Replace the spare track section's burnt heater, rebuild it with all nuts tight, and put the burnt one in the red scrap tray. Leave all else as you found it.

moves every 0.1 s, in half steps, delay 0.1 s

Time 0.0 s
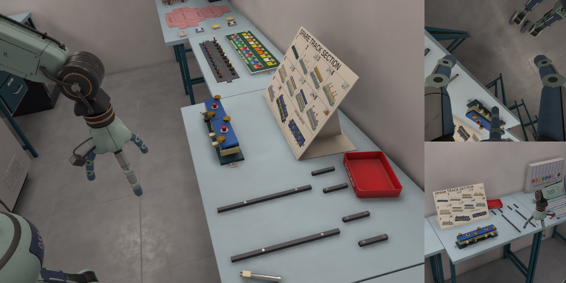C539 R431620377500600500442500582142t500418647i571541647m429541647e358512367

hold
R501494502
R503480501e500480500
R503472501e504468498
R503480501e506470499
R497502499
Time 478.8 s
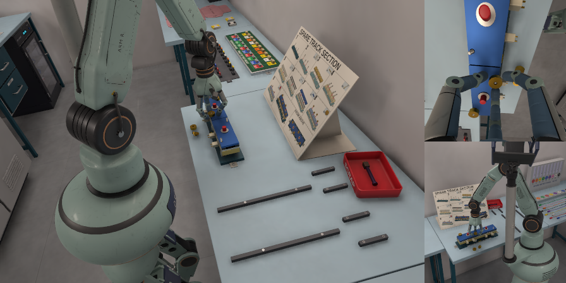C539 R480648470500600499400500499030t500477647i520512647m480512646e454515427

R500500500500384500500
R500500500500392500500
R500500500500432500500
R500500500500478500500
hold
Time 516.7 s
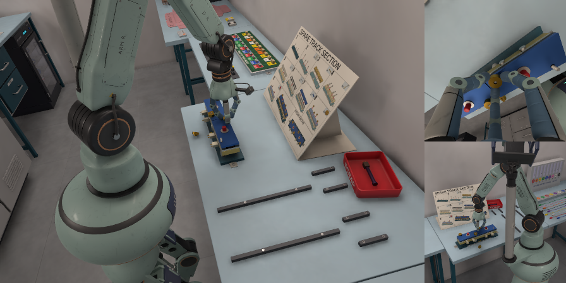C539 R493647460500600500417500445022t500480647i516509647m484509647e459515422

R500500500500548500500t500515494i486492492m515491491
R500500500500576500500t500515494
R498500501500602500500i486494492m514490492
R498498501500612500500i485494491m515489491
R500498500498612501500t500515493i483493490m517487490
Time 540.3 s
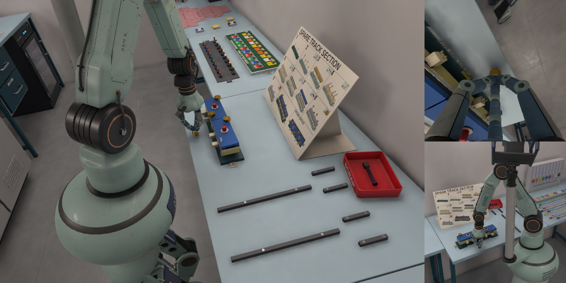C539 R463661468500600500433500574000t500492647i506504648m493503647e452519436

R498504494
R498504494
R498504494
R498502494
R498502494
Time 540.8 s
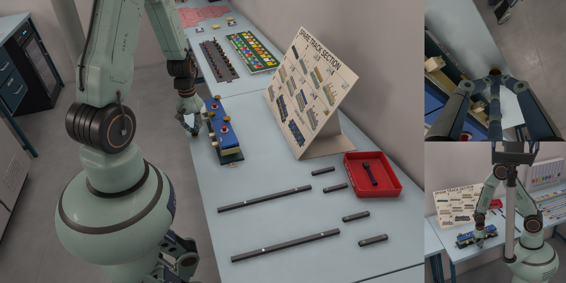C539 R462662467500600500433500574000t500492647i506504648m493504647e452519436

R497504493
R499504494
R499504494
hold
R498504496
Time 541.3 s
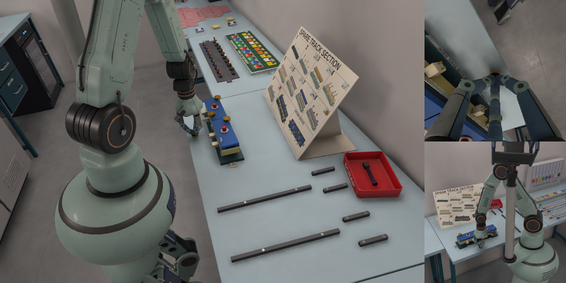C539 R462662465500600500433500574000t500492647i505504647m493504647e452519436

Ri495497497
R500500500m506497497
Ri496497497
hold
Rm505497497
hold
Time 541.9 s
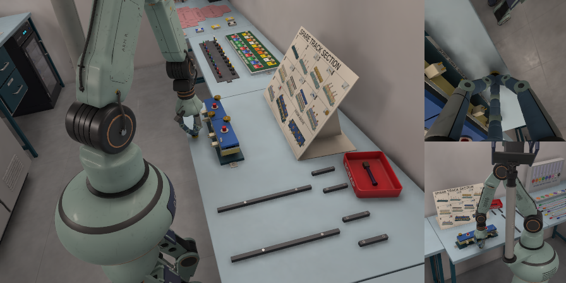C539 R462662465500600500433500574000t500492647i506504647m493504647e452519436

hold
R501498502t500503498
R501494502t500497499i502501499m499501499
R500488500t500488500i510506500m490506500
R499484498t500484500i515509500m486508500
R499484498
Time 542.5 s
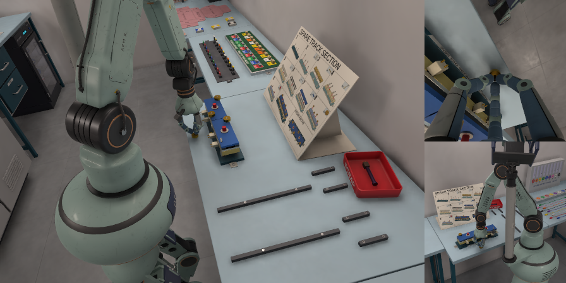C539 R462660465500600500433500574017t500482647i514508647m486508646e451518434

R500484500499500498500t500494500i507504500
R500490500m497502500
hold
R500500500
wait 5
R500500500501498502500
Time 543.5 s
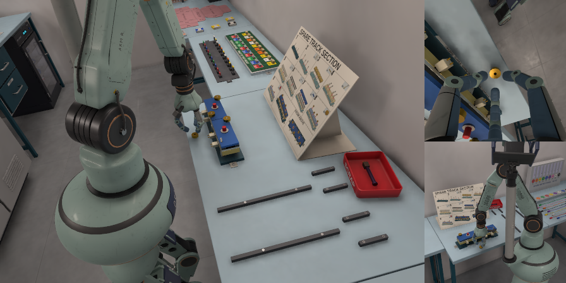C539 R462658465501600500433501574032t500476647i520512647m479512647e450516432

R499500498
R501500497500498500500
hold
hold
hold
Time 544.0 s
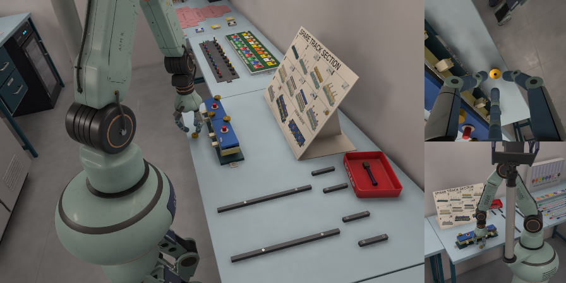C539 R462658465500600500432500573032t500476647i520512647m479512647e450516432

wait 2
R497518499
R497536499
R500536500
R500526500
R499514498
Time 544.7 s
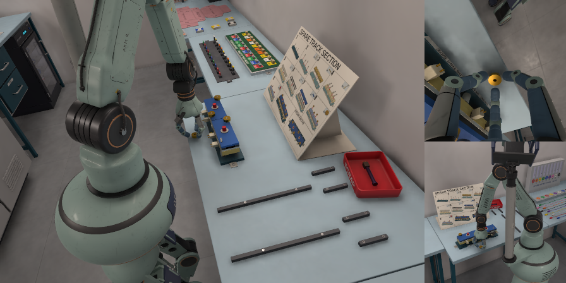C539 R462665465500600500432500573032t500476647i520512647m479512647e453520438

hold
R500500500
hold
Rt500505500i495497500m505498500
hold
Rt500505500m505497500
Rt500505500i495497500m505497500
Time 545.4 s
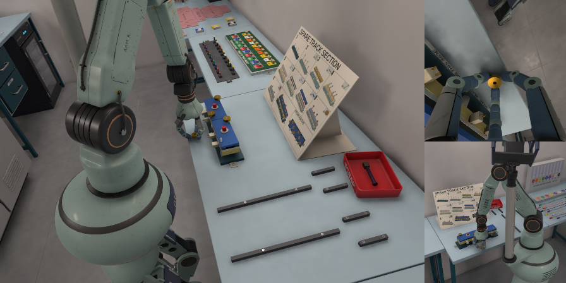C539 R462665465500600500432500573024t500480647i517510647m483511647e454521438

Rt500501500i495497500m500499500
Rt500504498i495497497m505497497
Rt500510495i488493493m513492493
Rt500513494i486492491m517491491
Rm516491492
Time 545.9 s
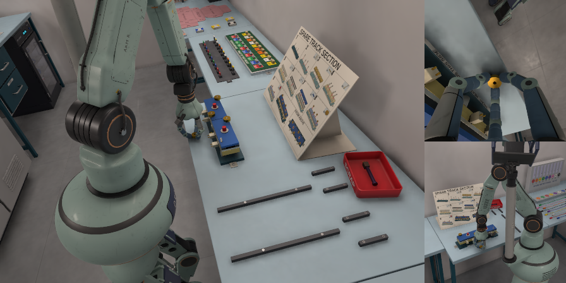C539 R462665465500600500432500573020t500482646i514508646m484509647e454521438

Rt500511495
hold
hold
R500494500
R500484500
R502474499500498500500
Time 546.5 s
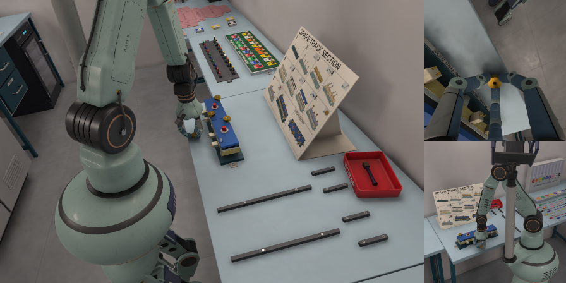C539 R462664465500600500432500573019t500482646i514508646m484510647e453520437

R500466496500494500500
R500460480500484500500
R503456462500470500500i487494493m515490492
R512452447500454500500
R522448439500440500500
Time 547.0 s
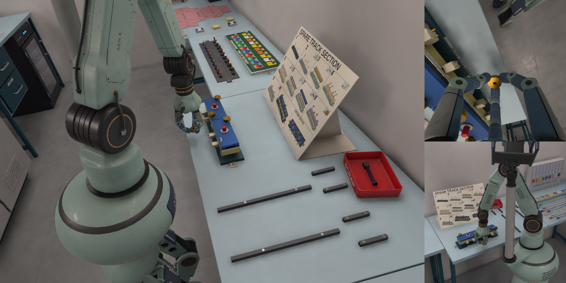C539 R462654459500600500420500560019t500482646i514508646m484509647e448512423

R539446438500430500500t500513494i485493492m517489490
R553448440498422501500t500514493i483492490m519488489
R562454441498418501500t500516492i481491489m521487487
R564462440499422498500
R564476447499434498500
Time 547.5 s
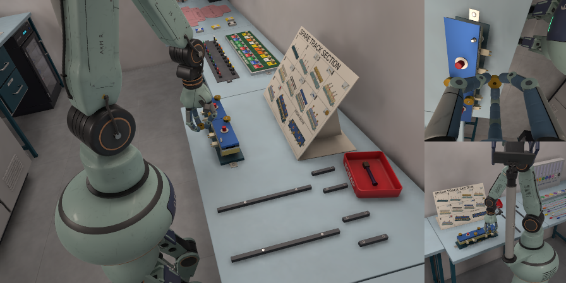C539 R475640442500600501400500494019t500483646i514508646m484509647e443506405

R558492458497450499500
R545508472497466499500
R530518483499480498500
R517520493500490500500
R506518498
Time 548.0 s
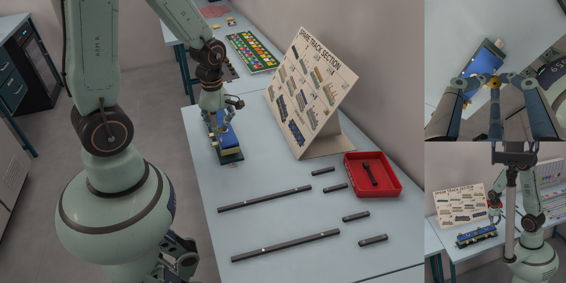C539 R487641433500600500409500460019t500483646i514508646m484509647e448507405

R500512500
R500504500499500498500
R500500500
hold
hold
